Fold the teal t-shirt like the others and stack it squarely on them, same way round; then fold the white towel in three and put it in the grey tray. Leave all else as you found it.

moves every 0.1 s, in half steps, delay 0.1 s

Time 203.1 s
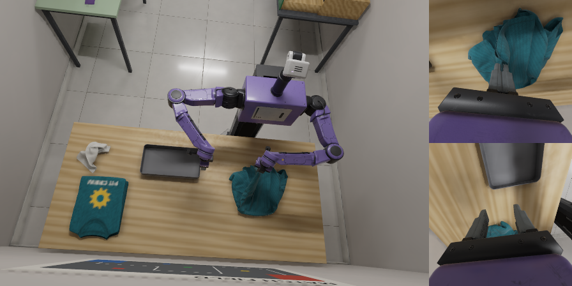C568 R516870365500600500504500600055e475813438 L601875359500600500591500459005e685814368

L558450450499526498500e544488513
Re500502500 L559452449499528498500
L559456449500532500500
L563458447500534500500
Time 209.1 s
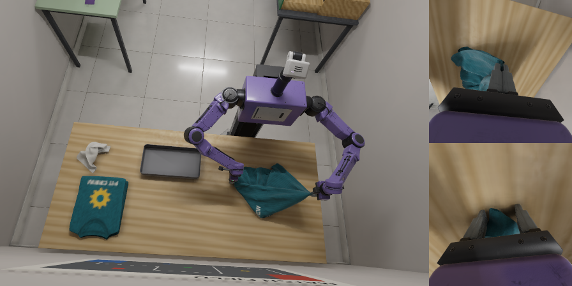C568 R565924360500600500504500600061e500826391 L672859321500600500497500400005e721821388

hold
hold
R500500500500500500497
hold
R500500500500500500497
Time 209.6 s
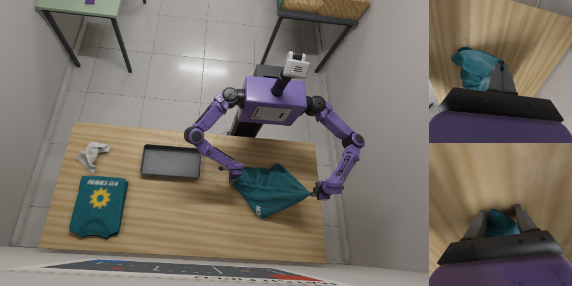C568 R565924360500600500504500600058e500826391 L672859321500600500497500400005e721821388

hold
R500500500500500500497
hold
R500500500500500500497
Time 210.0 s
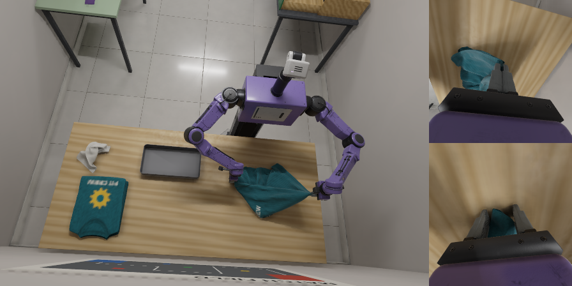C568 R565924360500600500504500600052e500826391 L672859321500600500497500400005e721821388

hold
R498500501500500500497
hold
R498500501500500500497
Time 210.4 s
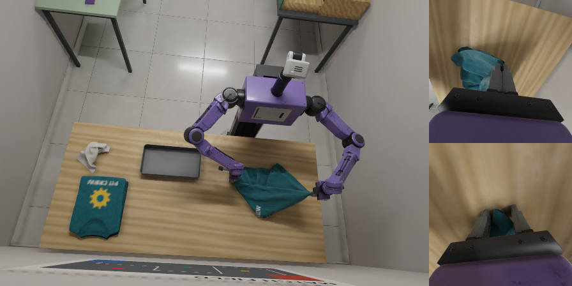C568 R565924360500600500504500600046e500826391 L672859321500600500497500400005e721821388

hold
R500500500500500500497
hold
R500500500500500500497
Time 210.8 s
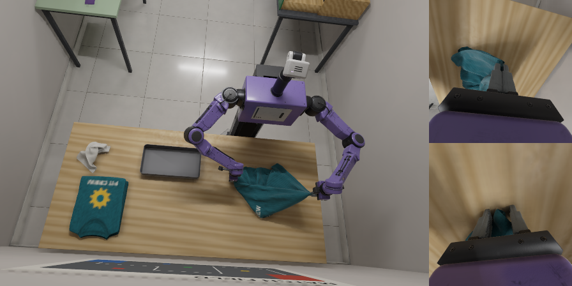C568 R564924360500600500504500600040e500826391 L672859321500600500497500400005e721821388

hold
R500500500500500500497
hold
R501500502500500500497
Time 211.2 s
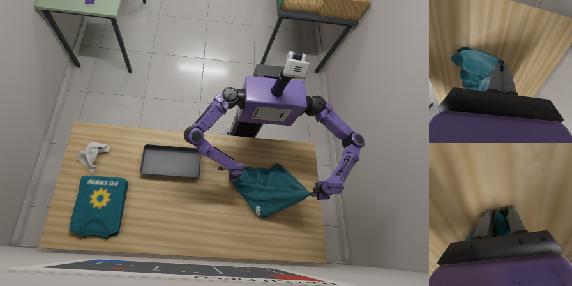C568 R564925360500600500504500600034e500826391 L672859321500600500497500400005e721821388

hold
R501500502500500500497
hold
R500500500500500500497
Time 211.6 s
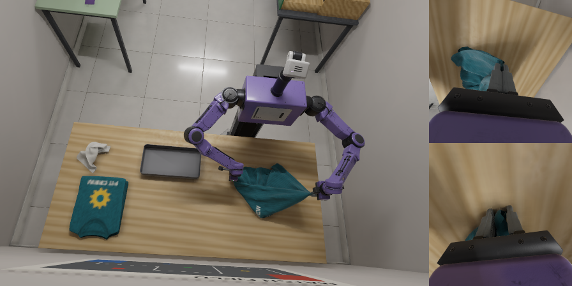C568 R565925360500600500504500600029e500826391 L672859321500600500497500400005e721821388

hold
R500500500500500500497
hold
R500500500500500500497
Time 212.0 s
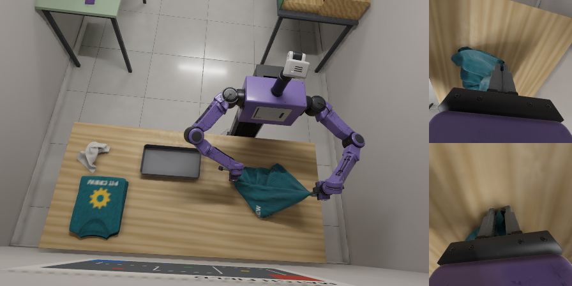C568 R565925360500600500504500600023e500826391 L672859321500600500497500400005e721821388

hold
R500500500500500500497
hold
R500500500500500500497
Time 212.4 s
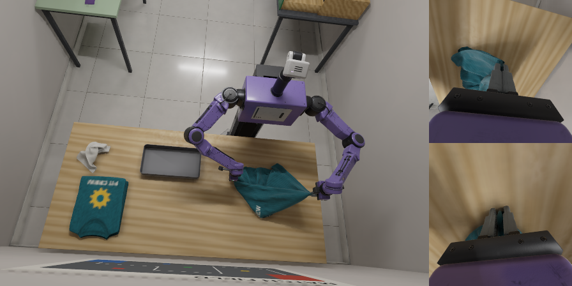C568 R565925360500600500504500600017e500826391 L672859321500600500497500400005e721821388

hold
R500500500500500500497
hold
R500500500500500500497
